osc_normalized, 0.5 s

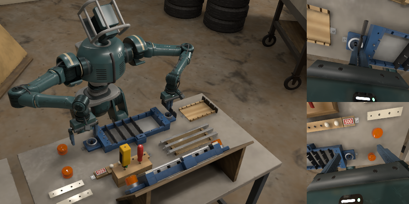R 401 -316 202, 0 1 -100, 0 -100 -1, 110. L 352 261 100, 0 1 -100, -10 -99 -1, 4. Base. Camera 1432 -777 1296, -60 51 -61, 60 80 7

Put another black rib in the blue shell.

[0.000, 0.000, 0.000, 0.000, 0.000, 0.000, -1.00, -0.122, -0.731, -0.030, 0.000, 0.000, 0.000, 1.00, 0.000, 0.000, 0.000]
